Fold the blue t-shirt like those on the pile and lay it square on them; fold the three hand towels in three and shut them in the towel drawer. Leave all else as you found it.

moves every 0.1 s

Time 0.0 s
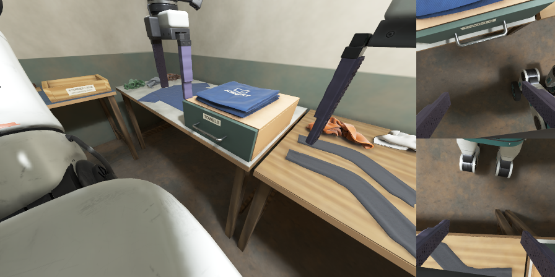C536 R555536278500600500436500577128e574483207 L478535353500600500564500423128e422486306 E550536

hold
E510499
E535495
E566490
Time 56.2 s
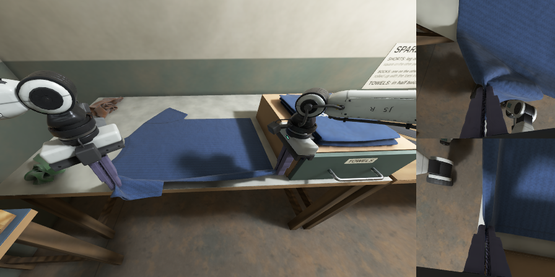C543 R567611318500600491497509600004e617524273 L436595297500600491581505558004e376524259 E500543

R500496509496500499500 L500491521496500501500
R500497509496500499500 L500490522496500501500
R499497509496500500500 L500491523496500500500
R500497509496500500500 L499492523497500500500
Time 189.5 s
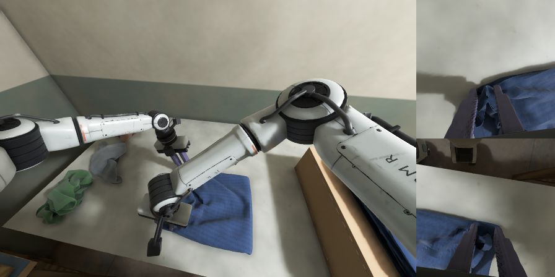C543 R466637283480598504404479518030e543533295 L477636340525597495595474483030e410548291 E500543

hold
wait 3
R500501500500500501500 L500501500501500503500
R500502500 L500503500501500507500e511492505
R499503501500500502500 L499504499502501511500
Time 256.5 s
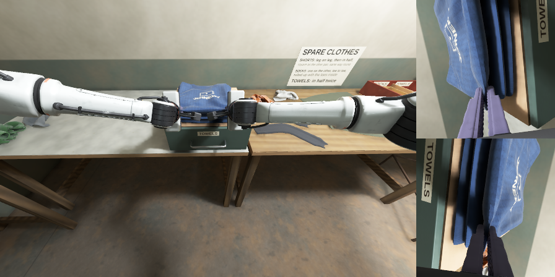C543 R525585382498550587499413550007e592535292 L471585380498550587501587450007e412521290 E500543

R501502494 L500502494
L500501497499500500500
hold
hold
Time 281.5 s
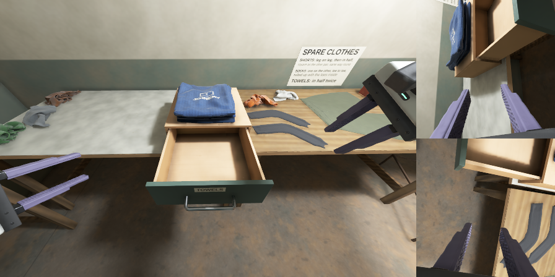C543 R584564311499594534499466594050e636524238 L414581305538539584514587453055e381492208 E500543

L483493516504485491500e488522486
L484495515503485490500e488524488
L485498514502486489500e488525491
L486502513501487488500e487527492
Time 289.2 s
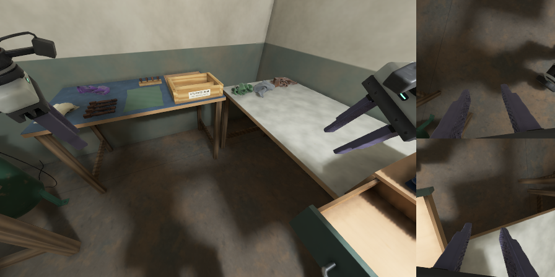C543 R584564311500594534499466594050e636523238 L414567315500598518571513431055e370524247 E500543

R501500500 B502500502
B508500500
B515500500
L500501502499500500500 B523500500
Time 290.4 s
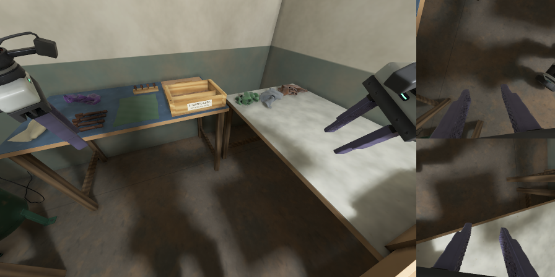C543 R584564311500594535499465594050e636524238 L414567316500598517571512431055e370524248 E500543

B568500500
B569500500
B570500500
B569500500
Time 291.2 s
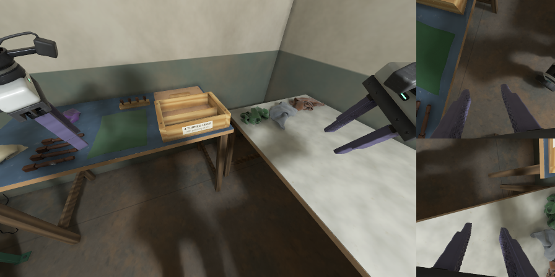C543 R584565311500594534499466594050e636524238 L414567315500599517571512431055e370524247 E500543

B556500500
B552500500
B546500500
B540500500
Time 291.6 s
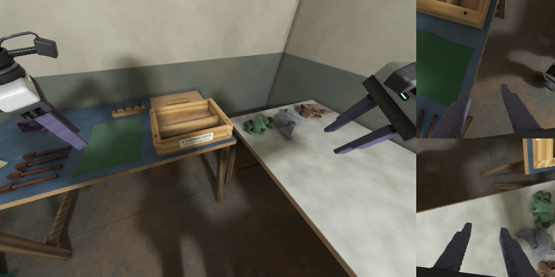C543 R584565311500594534499466594050e636523238 L414567315500599517571512431055e370524247 E500543

B533500500
B526500500
B519500500
B512500500
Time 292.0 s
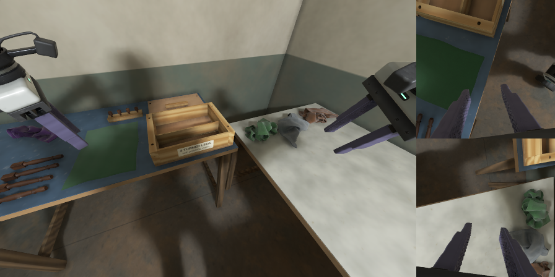C543 R584565311500594534499466594050e636523238 L414567315500599517571512431055e370524247 E500543

hold
B502500496
B504500488
B508500479
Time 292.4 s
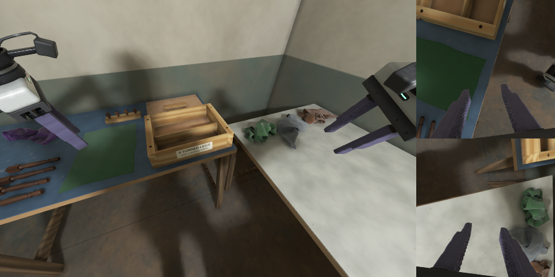C543 R584564311500594535499465594050e636524239 L414567316500598517571512431055e370524248 E500543

R501501501 B511500471
L501500501 B514499464
B516499456
R501500500 B518499449
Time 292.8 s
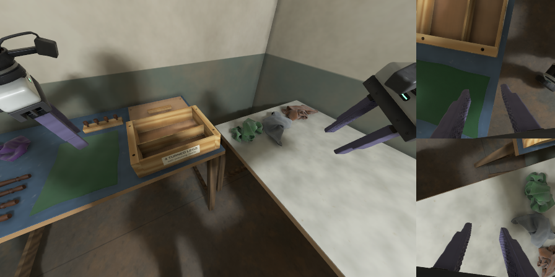C543 R584564311500594535499465594050e636524238 L414567316500598517571512431055e370524248 E500543

B520499443
B522499438
L501500501 B524499433
B526498428
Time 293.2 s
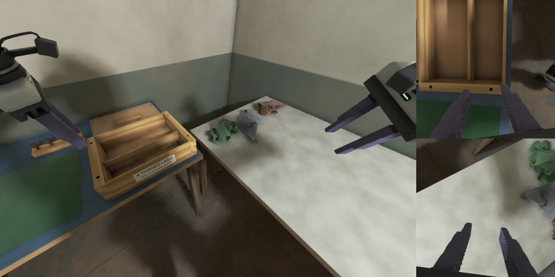C543 R584564311499594535499465594050e636524238 L414567316500599517571512431055e371524248 E500543

B527498425
B527498422
R501500499500501500500 B528498421
B528498420
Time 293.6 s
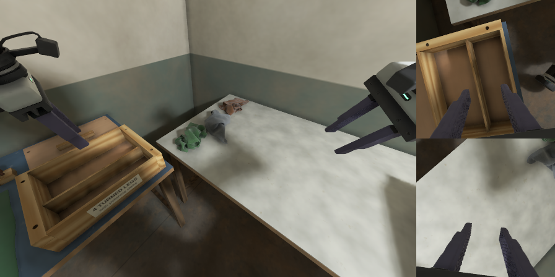C543 R585564311500594535499465594050e636524238 L415567316500599517571512431055e371524248 E500543

B528498420
B528498421
B527498423
B526498426
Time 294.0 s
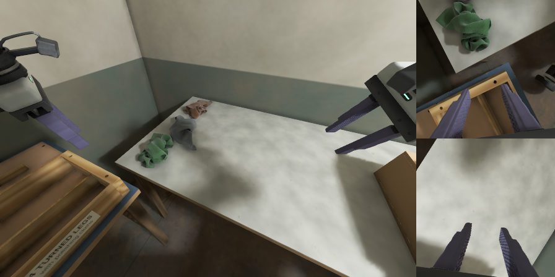C543 R585564311500594535499465594050e636524237 L415567316500599517571512431055e371524248 E500543

B525498429
B524498433
B522499439
R499500500 B519499445
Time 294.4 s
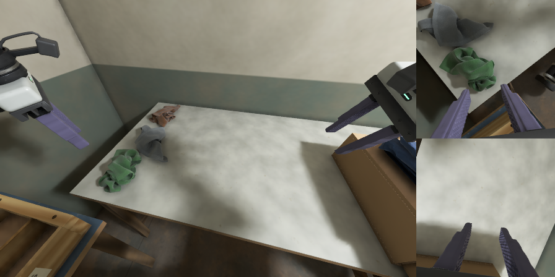C543 R585564311500594535499465594050e637524236 L415567316500599517571512431055e371524252 E500543

L499500499 B517499451
B515500458
B512500466
B509500474
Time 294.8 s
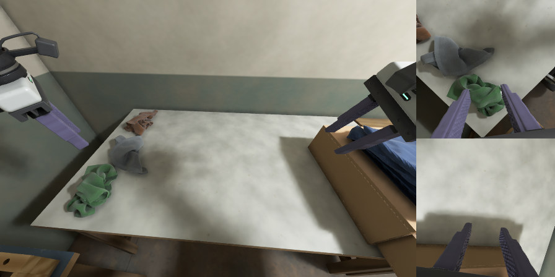C543 R584564311500594535499465594050e636524237 L414567316500599517571512431055e371524250 E500543

R500500500 B507500482
L499500499 B504500490
R499500501
hold
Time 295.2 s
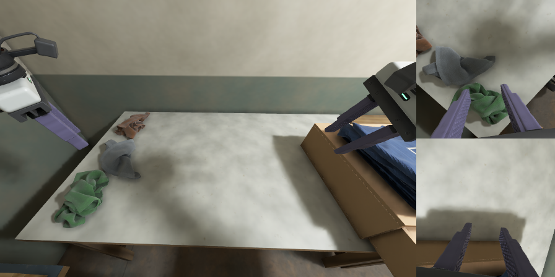C543 R584565311500594535499465594050e636524238 L414567316500599517572512431055e370524248 E500543

L500499499
hold
hold
R500500500500499500500
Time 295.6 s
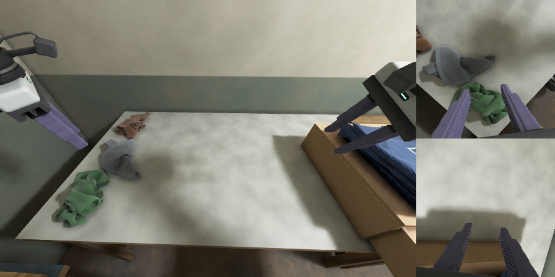C543 R584564311500594535499465594050e636524238 L414567316500599517571512431055e370524248 E500543

hold
hold
E494499
E472496
E439491
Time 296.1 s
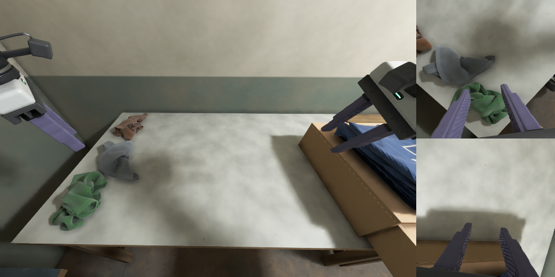C543 R581565314498594535495465594050e636524243 L411567312499599517574512434055e370524243 E498543

E407487
E386484
E381484
E394486
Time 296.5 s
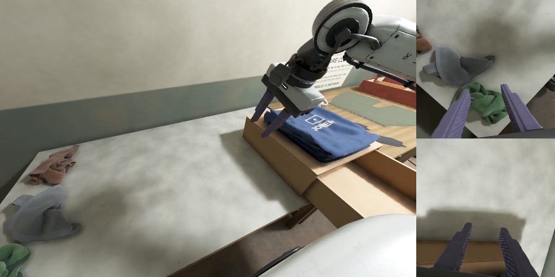C539 R535566339483594530455465583050e615525298 L382569264492599515595512472055e375526184 E472539

E423490
hold
hold
hold
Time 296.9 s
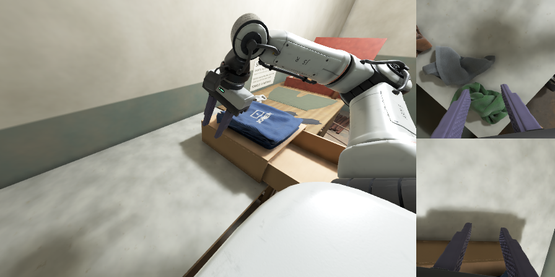C537 R504567344476594525435465568050e592526325 L376569231488599513599512498055e390527152 E457537

hold
hold
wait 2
R499502508501500499504
R498504517501501499512
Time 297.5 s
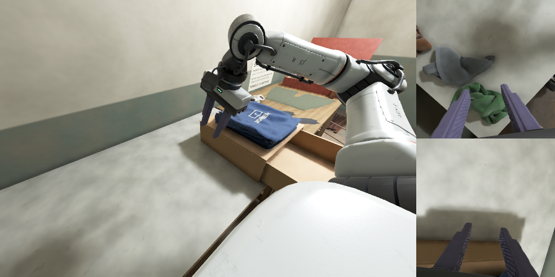C537 R503567345477594525435465567050e591526326 L376569231488598513599512498055e391527151 E457537

R497505527501501498500
R496507534502501498521
R495507537503502498500
R495507537503502497515
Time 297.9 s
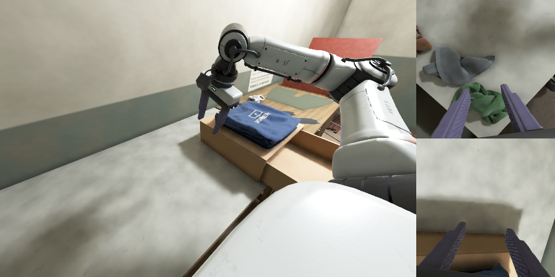C537 R502570359480594528435466568071e587525328 L376569231488598513599512498055e391527151 E457537

R496508537503502497500
R496507537503502498508
R496507537503501498500e486494505
R495507537503501498508
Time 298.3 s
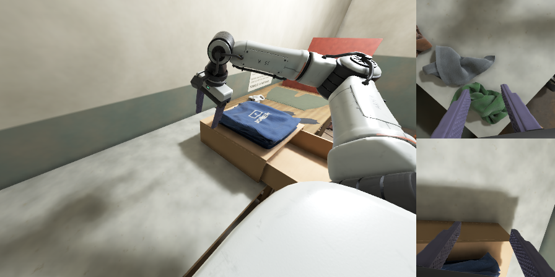C537 R500574375485594531435467569088e581523331 L376569231488598513599512498055e391527151 E457537

R495506537503502498500
R496507535503502498505
R496506529503501498500
R497504521
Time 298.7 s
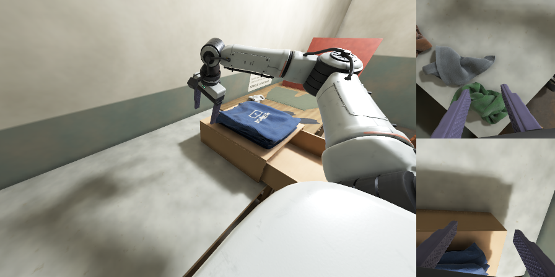C537 R498577390489593535436467569101e573522334 L376569231488598513599512498055e391527151 E457537

R498501511502500500500
R500500503
hold
hold
